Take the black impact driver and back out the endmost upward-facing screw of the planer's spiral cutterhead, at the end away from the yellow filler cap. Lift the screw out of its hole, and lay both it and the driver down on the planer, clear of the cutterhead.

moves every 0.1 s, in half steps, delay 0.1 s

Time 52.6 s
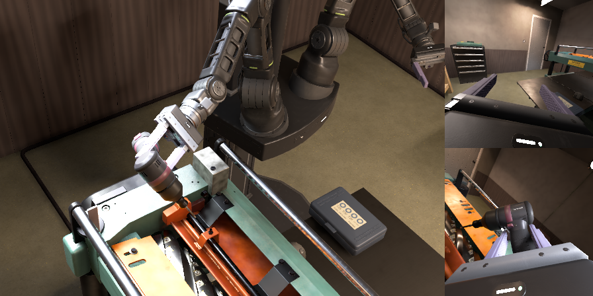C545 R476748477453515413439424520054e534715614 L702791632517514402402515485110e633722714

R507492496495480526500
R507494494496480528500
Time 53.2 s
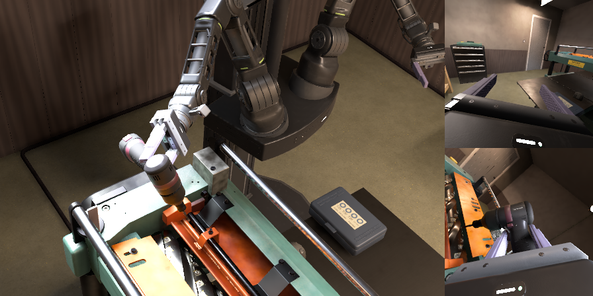C545 R477748475472502404461408510054e515723619 L702792632517514402402515485110e633722714

R507496496497480525500
R507496496495480526500e439546514
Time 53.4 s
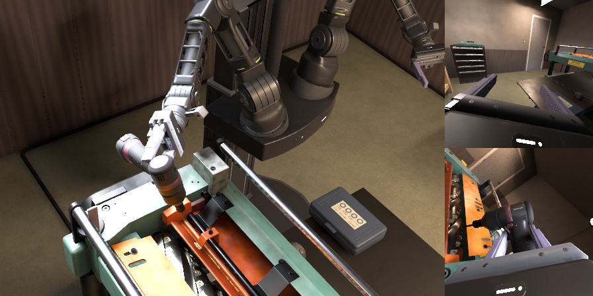C545 R478748475480499402470405507054e508727621 L702791632517514402402515485110e633722714

R508496498496480528500e436556514
R510496498498480527500
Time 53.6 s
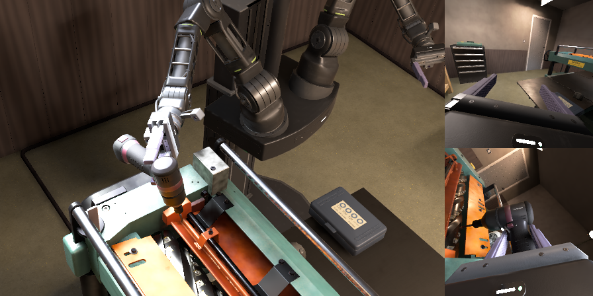C545 R478748474488496401479403506054e501732623 L701791632517514402402515485110e633722714

R508496498497482525500
R508494500495482524500
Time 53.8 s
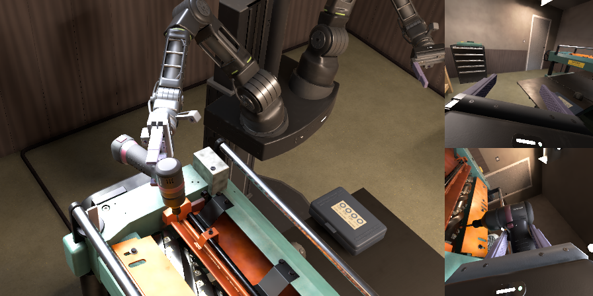C545 R479749473496496400489401505054e493740625 L702791632517514402402515485110e633722714

R506494501497484521500e402688491
R502498500496486519500e424690464
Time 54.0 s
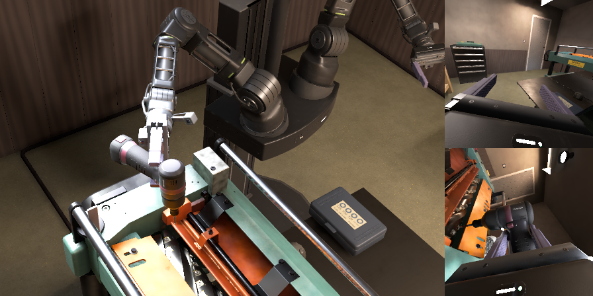C545 R480749473504495400498400505054e483754626 L702791632517514402402515485110e633722714

R502500498495488515500e462628459
R508496500495492507500
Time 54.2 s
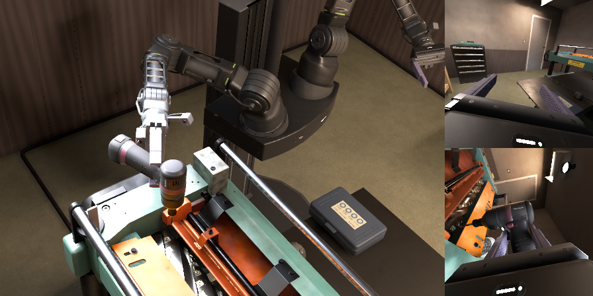C545 R480749473509496401506400505054e474775622 L701791632517514402402515485110e633722714

R507492503
hold
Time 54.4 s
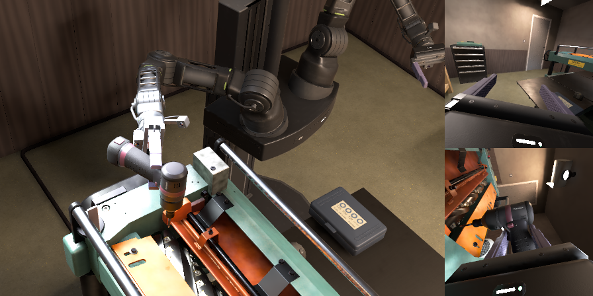C545 R480750472513495401509401506054e473783619 L701791632517514402402515485110e632723714

hold
hold
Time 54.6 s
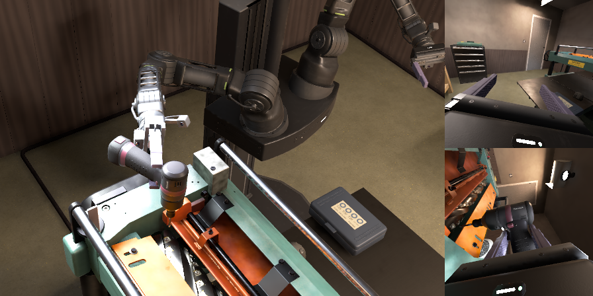C545 R480750473513495401509401507054e473782620 L702791632517514402402515485110e632722714

hold
R505490503
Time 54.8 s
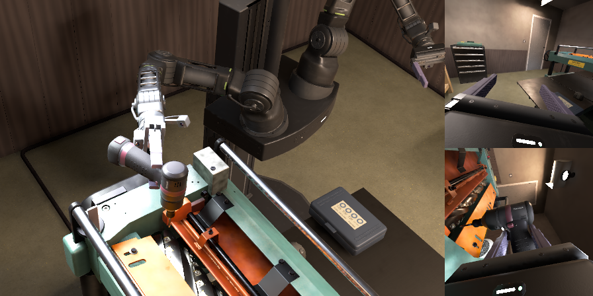C545 R480750473513495401509401507054e473782619 L701791632517514402402515485110e632723714

hold
R505492503
